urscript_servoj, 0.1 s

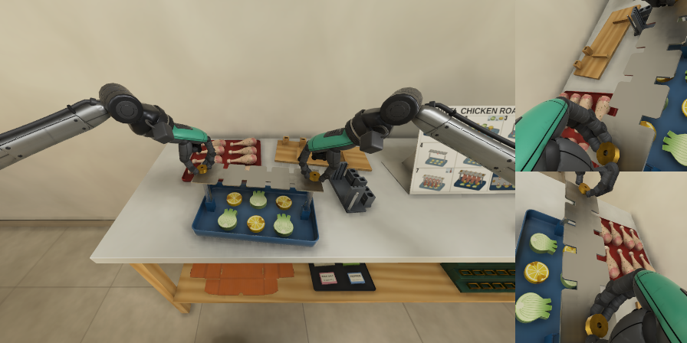R joints 71 58 -56 111 86 -70 -7, 487 -146 184, -1 -1 -100, 57 82 -1, 21, tips 14 29 124, 24 64 125, 7 66 125, -10 41 58, -22 42 52. L joints 83 59 -70 108 83 -63 5, 519 153 185, 0 0 -100, -72 69 0, 20, tips 16 -29 124, 23 -65 125, 6 -64 125, -10 -41 57, -22 -41 52. Torso joints 256. Base. Head 0 34. Camera 137 0 498, 76 0 -65, 0 -100 0
servoj([1.2329, 1.0076, -0.9703, 1.9408, 1.4980, -1.2205, -0.1256]) # right
rq_move(200) # right
set_thumb([0.014, 0.029, 0.124]) # right
set_index([0.024, 0.064, 0.125]) # right
set_middle([0.007, 0.066, 0.125]) # right
set_ring([-0.010, 0.041, 0.058]) # right
set_little([-0.022, 0.042, 0.052]) # right
servoj([1.4480, 1.0236, -1.2226, 1.8915, 1.4449, -1.1035, 0.0817]) # left
rq_move(201) # left
set_thumb([0.016, -0.029, 0.124]) # left
set_index([0.023, -0.065, 0.125]) # left
set_middle([0.006, -0.064, 0.125]) # left
set_ring([-0.010, -0.041, 0.057]) # left
set_little([-0.022, -0.041, 0.052]) # left
set_torso([0.256])
set_base([0.000, 0.000, 0.0000])
set_head([0.0017, 0.6013])

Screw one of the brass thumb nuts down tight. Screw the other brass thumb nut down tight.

servoj([1.2475, 1.0213, -1.0107, 2.0926, 1.1551, -1.2783, 0.5217]) # right
rq_move(241) # right
set_thumb([0.016, 0.038, 0.122]) # right
set_index([0.024, 0.062, 0.124]) # right
set_middle([0.006, 0.061, 0.124]) # right
set_ring([-0.010, 0.041, 0.057]) # right
set_little([-0.021, 0.042, 0.051]) # right
servoj([1.4244, 0.9359, -1.1700, 1.6754, 1.7808, -1.2164, -0.5748]) # left
rq_move(241) # left
set_thumb([0.016, -0.038, 0.122]) # left
set_index([0.023, -0.060, 0.124]) # left
set_middle([0.006, -0.061, 0.124]) # left
set_ring([-0.010, -0.042, 0.056]) # left
set_little([-0.021, -0.041, 0.051]) # left
set_base([0.000, 0.000, 0.0001])
set_head([-0.0006, 0.6006])
